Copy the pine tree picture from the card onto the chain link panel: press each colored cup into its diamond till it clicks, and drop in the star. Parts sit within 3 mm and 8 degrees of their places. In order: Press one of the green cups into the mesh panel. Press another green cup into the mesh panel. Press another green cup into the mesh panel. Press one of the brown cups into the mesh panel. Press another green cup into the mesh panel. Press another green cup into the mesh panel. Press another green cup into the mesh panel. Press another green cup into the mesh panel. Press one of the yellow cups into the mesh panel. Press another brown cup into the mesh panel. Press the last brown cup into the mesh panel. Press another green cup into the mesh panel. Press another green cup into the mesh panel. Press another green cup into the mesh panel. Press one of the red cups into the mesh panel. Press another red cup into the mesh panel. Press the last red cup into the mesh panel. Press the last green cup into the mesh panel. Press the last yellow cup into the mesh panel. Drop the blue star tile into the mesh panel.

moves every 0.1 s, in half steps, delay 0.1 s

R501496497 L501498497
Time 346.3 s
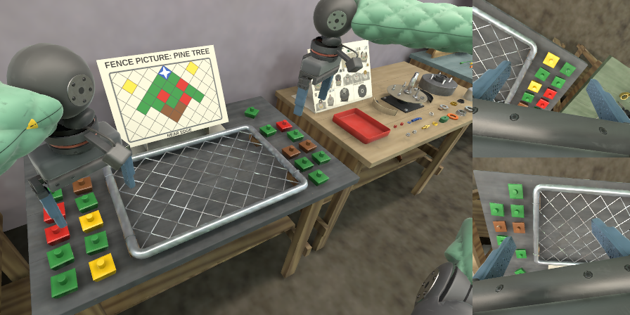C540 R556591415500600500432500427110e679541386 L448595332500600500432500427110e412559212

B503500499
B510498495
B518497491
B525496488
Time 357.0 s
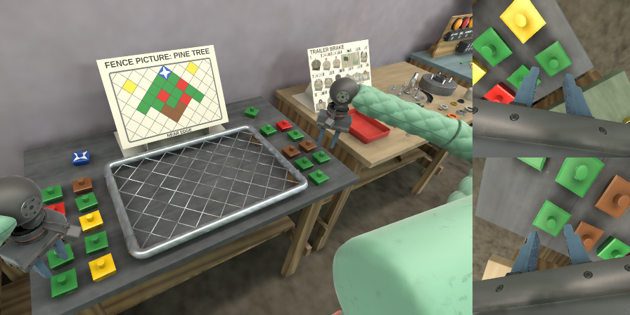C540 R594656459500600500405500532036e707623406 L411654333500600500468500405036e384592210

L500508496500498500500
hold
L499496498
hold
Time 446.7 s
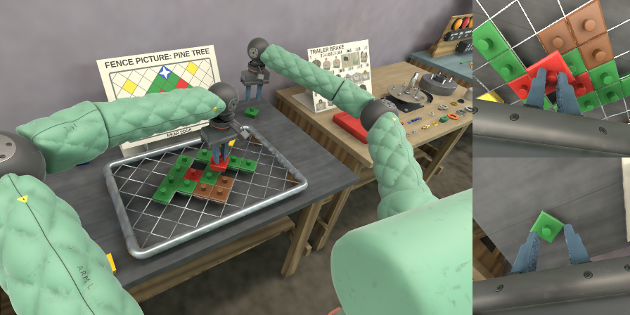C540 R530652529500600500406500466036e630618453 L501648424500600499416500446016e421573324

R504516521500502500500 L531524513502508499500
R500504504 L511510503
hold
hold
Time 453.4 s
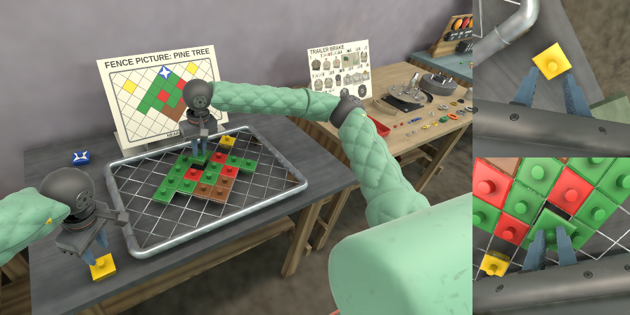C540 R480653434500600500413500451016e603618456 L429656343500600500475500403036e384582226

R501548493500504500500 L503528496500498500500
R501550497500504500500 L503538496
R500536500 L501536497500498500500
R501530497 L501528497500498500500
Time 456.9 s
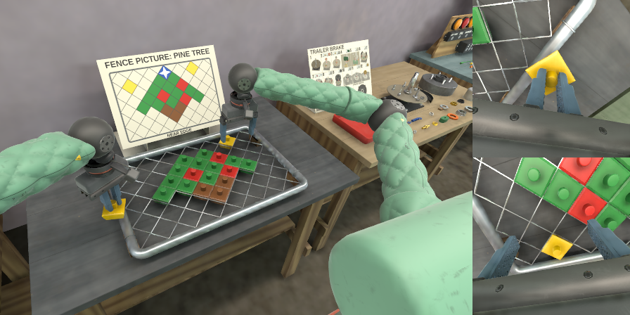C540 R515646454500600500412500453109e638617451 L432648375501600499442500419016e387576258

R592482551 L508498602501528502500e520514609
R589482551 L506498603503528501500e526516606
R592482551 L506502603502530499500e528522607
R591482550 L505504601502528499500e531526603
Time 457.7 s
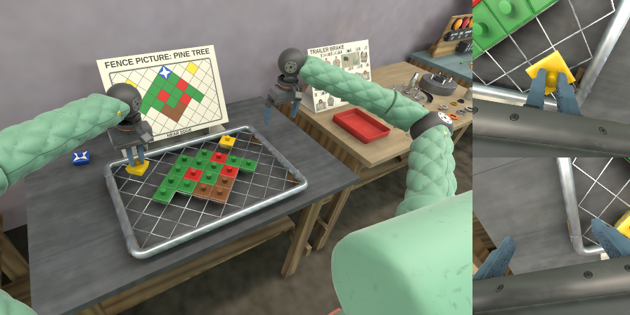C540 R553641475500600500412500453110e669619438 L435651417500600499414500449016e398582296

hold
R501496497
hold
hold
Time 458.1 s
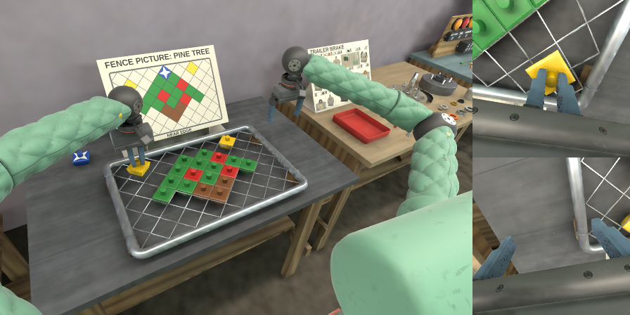C540 R555640476500600500412500453110e670619437 L435653418500600500413500451016e398583297

hold
R497496495
hold
R498496496 L501496497
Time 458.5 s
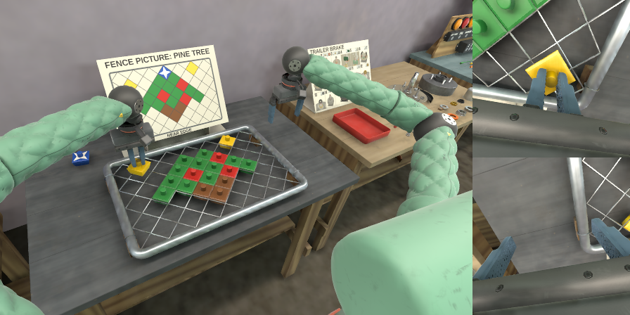C540 R555640476500600500412500453110e670619437 L435653419500600500413500451016e398583297

hold
hold
L501524497
L501548497
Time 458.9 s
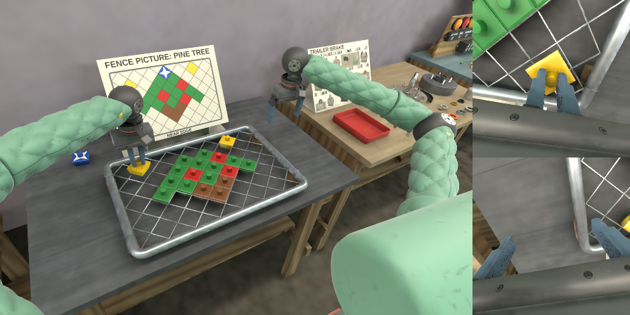C540 R555640476500600500412500453110e670619437 L435653419500600500413500451016e398583297

L499550498
L499538498e502520517
L500532496e502520517
L501526497e501522515
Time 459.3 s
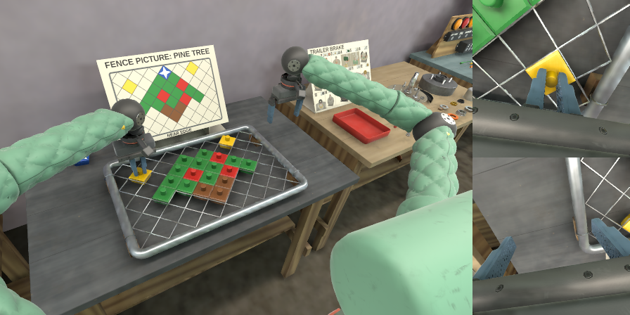C540 R554640476500600500412500453110e670619438 L435663419500600500413500451016e397587299

L501512497
L501496497
L503492496
R500494496
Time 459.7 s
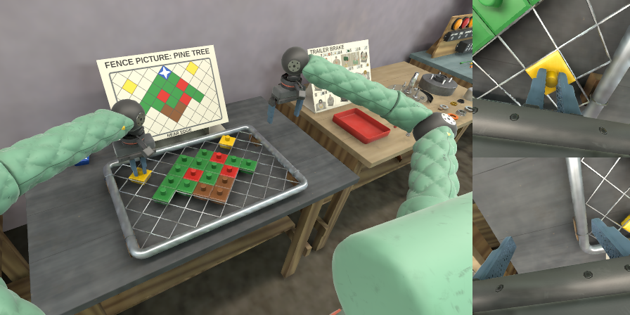C540 R554641476500600500412500453110e670619438 L435663419500600500413500451016e397587299

hold
hold
L503492496500502500520
hold
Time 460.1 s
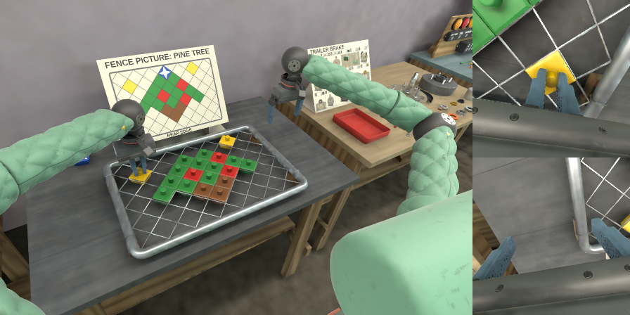C540 R554640476500600500412500453110e670619437 L435663419500600500413500451016e397587299

hold
hold
hold
L499498498
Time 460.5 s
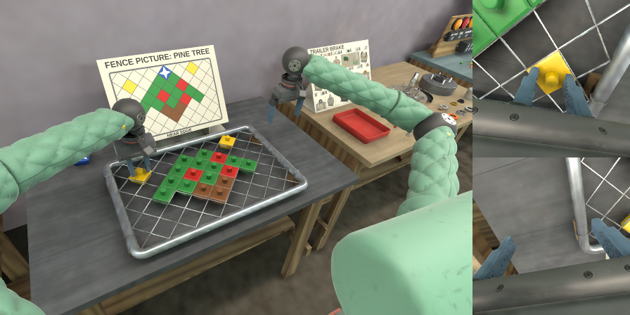C540 R555640476500600500412500453110e670619437 L435662418500600500412500452036e397587299

L499494498
L499476498
L493458499500498500500
L463450512500486500500
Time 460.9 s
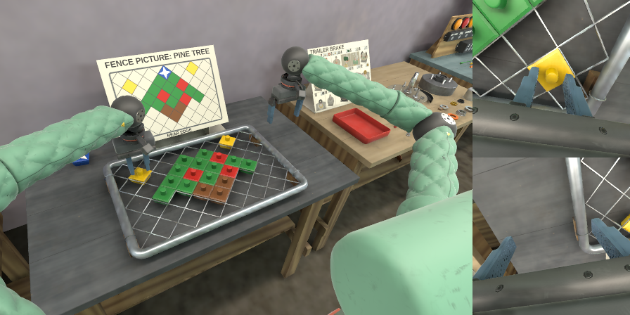C540 R554640476500600500412500453110e670619437 L435659419500600500413500452036e397586298

L430452525500476500500e512494519
L409470534500472500500e511506526
L402488537500472500500e511520535
L400498538500472500500e514524540
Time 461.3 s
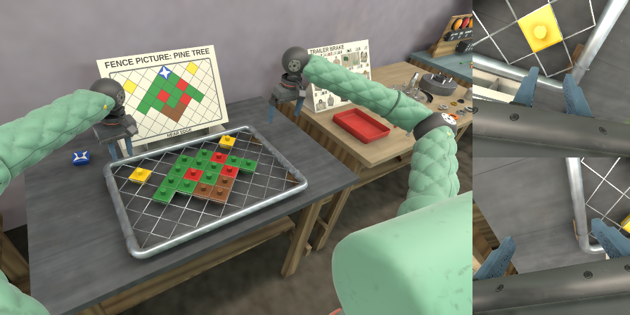C540 R554640476500600500412500453110e670619437 L419651425500600499422500437036e398584299

L399498539501470502500e519524544
L400498538501470502500e521528550
L399498539503470501500e525532557
L399500539503472501500
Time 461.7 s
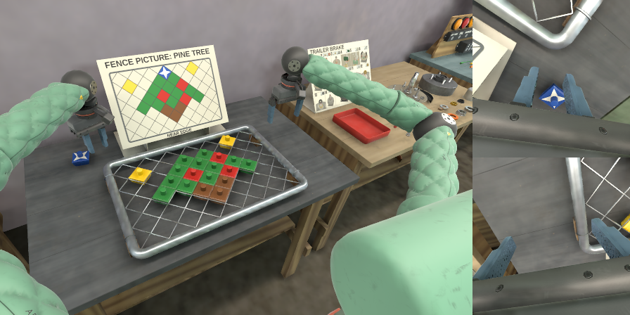C540 R554640476500600500412500453110e670619437 L397651434501600499439500421036e401587306

L404506536501472502500
L424518528501476502500
L452526516501482502500
L476518506501490502500
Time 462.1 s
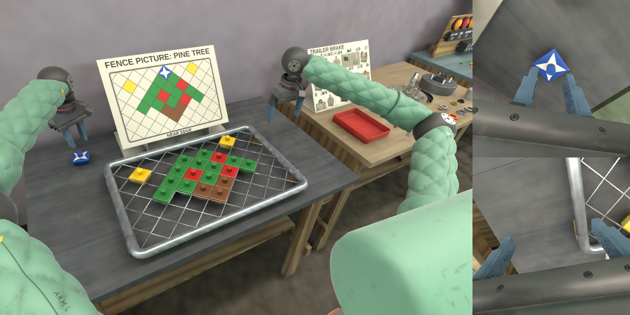C540 R554640476500600500412500453110e670619437 L380654442501600500453500412036e406594316

hold
hold
L500496496501500502500
L498502496
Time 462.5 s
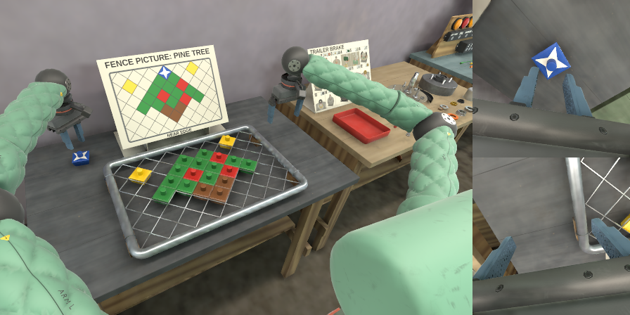C540 R554640476500600500412500453110e670619437 L377656443501600500457500410036e407596318

L501520497
L503538496500498500500
L502544495
L500542496
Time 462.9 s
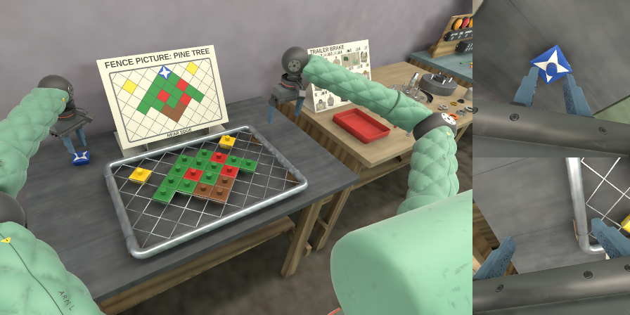C540 R554640476500600500412500453110e670619437 L377661443500600500458500409036e406598318

L501530497
L501516497
L502506495
hold
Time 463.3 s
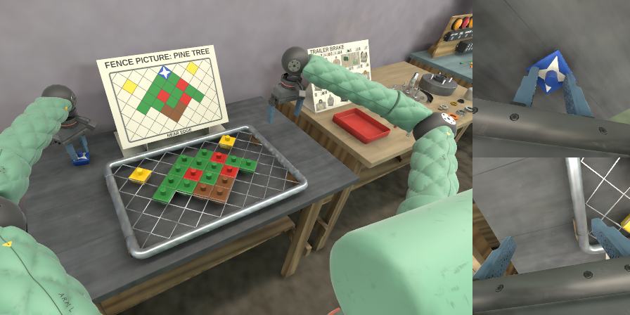C540 R554640476500600500412500453110e670619437 L377668443500600500458500409036e405601318

hold
L499496498500500500464
hold
hold
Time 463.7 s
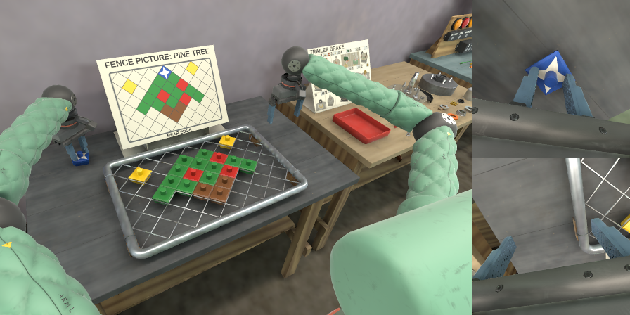C540 R554640476500600500412500453110e670619437 L377668442500600500458500409036e405602318

hold
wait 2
L501494497
L501472497
L503446496
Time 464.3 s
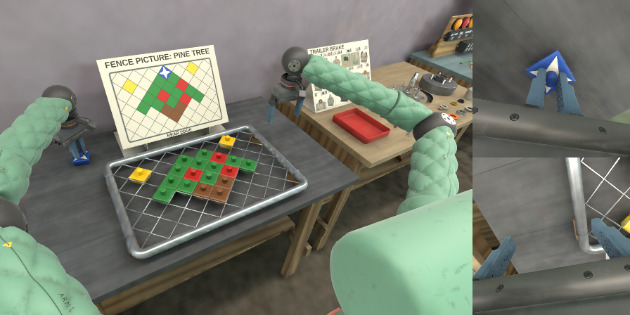C540 R554640476500600500412500453110e670619437 L377668443500600500458500409016e405601318

L513420491500508500500e518470513
L527408484500514500500
L553426472500516500500
L577454462500518500500
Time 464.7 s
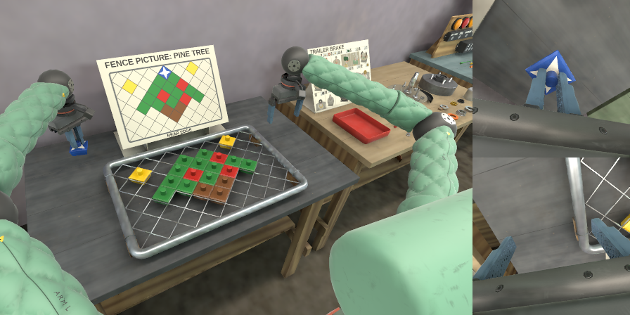C540 R554640476500600500412500453110e670619437 L380654441500600500453500412016e406593316

L592478461500518500500
L599492465499516498500
L603498473499516498500e500492496
L605500486499516498500e510492511
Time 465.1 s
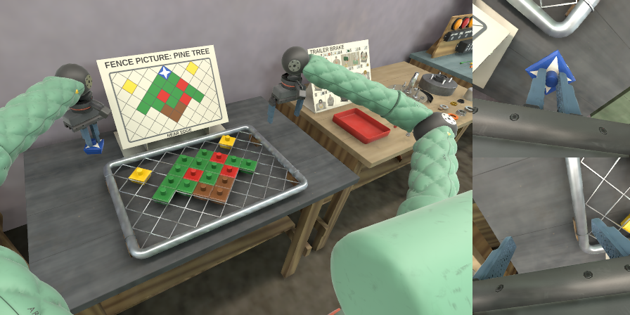C540 R554640476500600500412500453110e670619437 L396648435499600500443500418016e401586306

L608498500499516498500e518498527
L607498510499518498500e523506540
L605498520499518498500e530506550
L601498526499516498500e537506558
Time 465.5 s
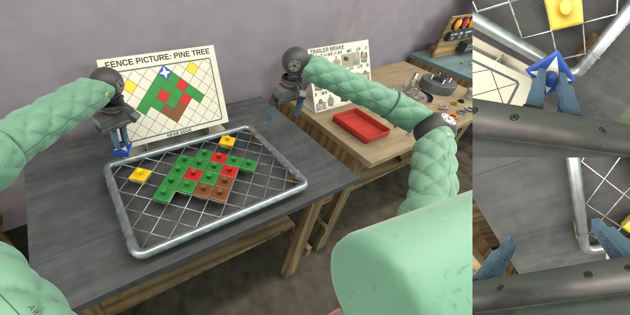C540 R555640476500600500412500453110e670619437 L422648434500600500432500427016e404582308

L601498529502516499500e540506560
L600498532502518499500e544508563
L598496533500518500500
L599496534500516500500
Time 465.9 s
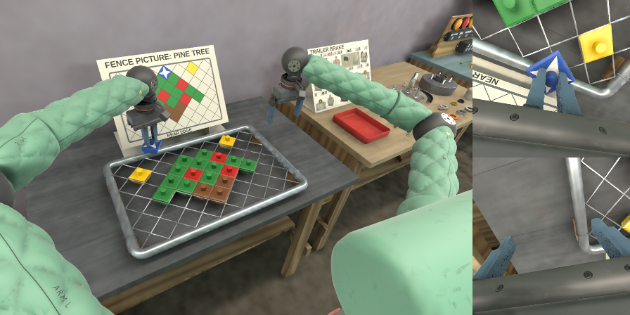C540 R554640476500600500412500453110e670619437 L441648439500600500424500434016e411581317

L601502533502516499500
L593508531502516499500
L573518523502514499500e544520554
L545526513500512500500
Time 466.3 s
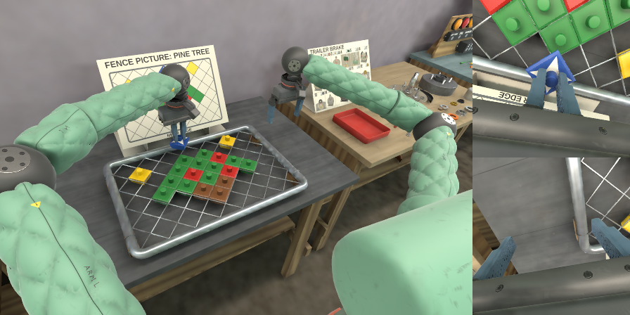C540 R554640476500600500412500453110e670619438 L465649448500600500416500446016e421582329

L520516503
L506504499
hold
hold
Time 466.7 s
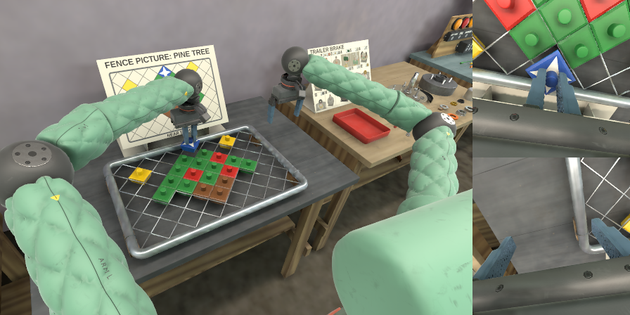C540 R554640476500600500412500453110e670619438 L471653450500600500413500451016e424584333

L499520498
L499542498
L498542496
L498526496
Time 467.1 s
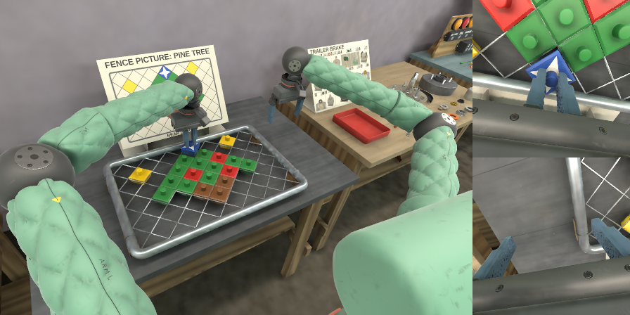C540 R555640476500600500412500453110e670619438 L471658450500600499413500451016e423587334

L500516496
L501510497500500500520
L501504497
hold
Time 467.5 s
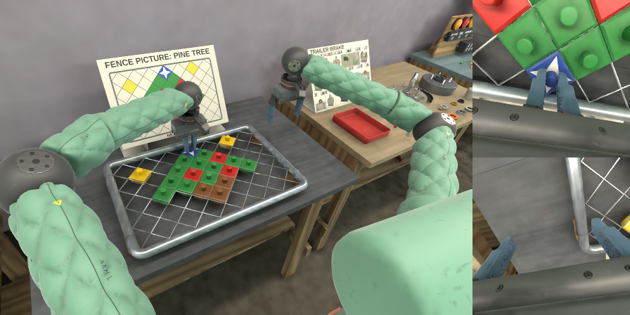C540 R554640476500600500412500453110e670619438 L471663450500600500413500451016e423589334

hold
L499496498
L499476498
L496452493
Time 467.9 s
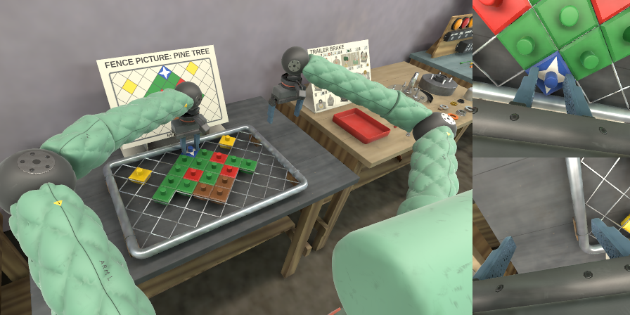C540 R554640476500600500412500453110e670619438 L471663450500600499413500451036e423589334

L475432474e493474483
L454430454502500499540e474470464
L435442439502500499540
L425462429500500500540
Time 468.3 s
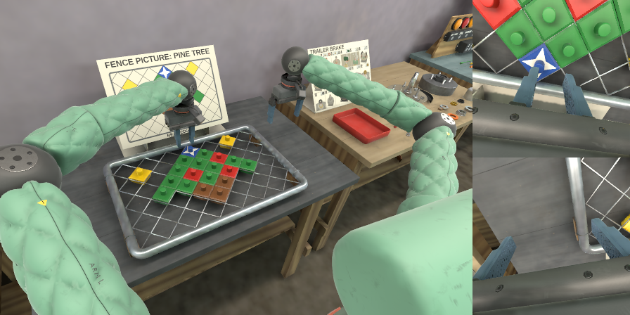C540 R554640476500600500412500453110e670619438 L467653447500600500413500450036e419582327

L419470427498500501540
L418470425498500501538e454494434
L424470427e459494434
L420468424e460496431
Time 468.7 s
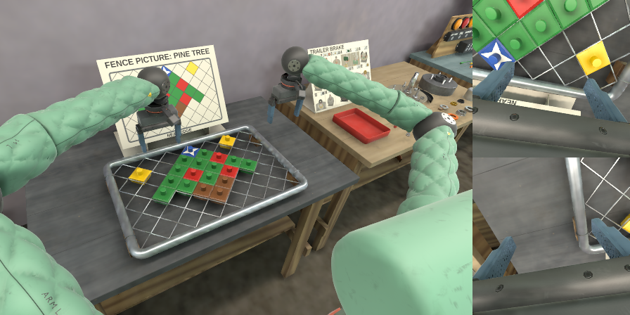C540 R554640476500600500412500453110e670619437 L449644431500600500413500451110e407579311

L420468424e462500432
L421472426e465502433
L419470427e467504432
L422470428e470506434
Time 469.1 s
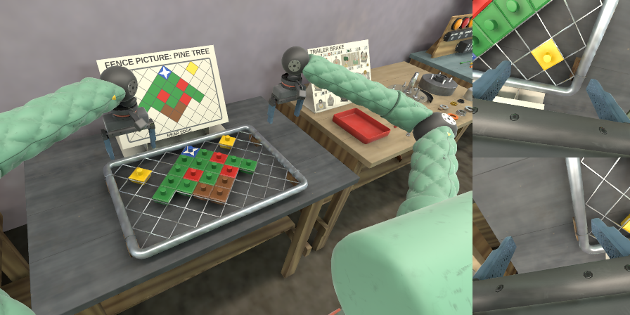C540 R554640476500600500412500453110e670619437 L431638415500600500413500451110e397577292

L437476440e479506450
L455482456e485508467
L474488475500500500500e494506488
hold
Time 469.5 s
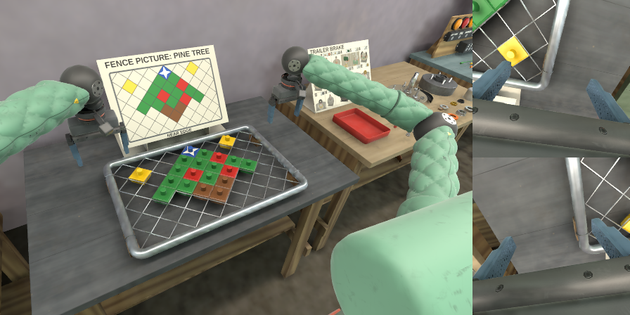C540 R554640476500600500412500453110e670619437 L417633402500600500413500451110e392576277

hold
L501498497
hold
hold
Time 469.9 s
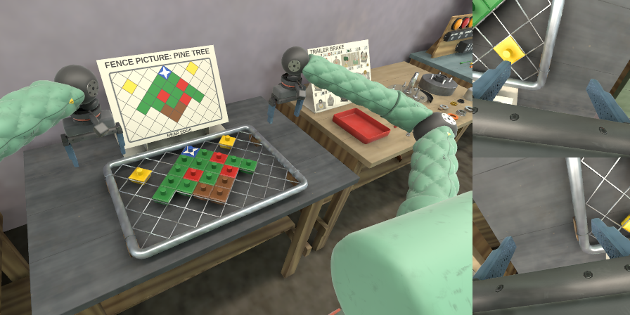C540 R554640476500600500412500453110e670619437 L416633401500600500413500451110e392576276

L500496496
hold
hold
L498498496
hold
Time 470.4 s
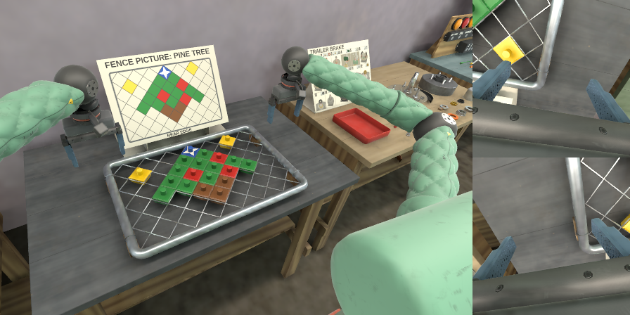C540 R554640476500600500412500453110e670619437 L416633401500600500413500451110e391576276

hold
hold
hold
hold
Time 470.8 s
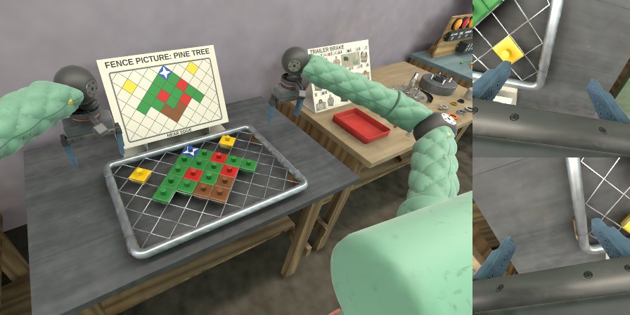C540 R554640476500600500412500453110e670619437 L416633401500600500413500451110e391576276

hold
hold
hold
hold
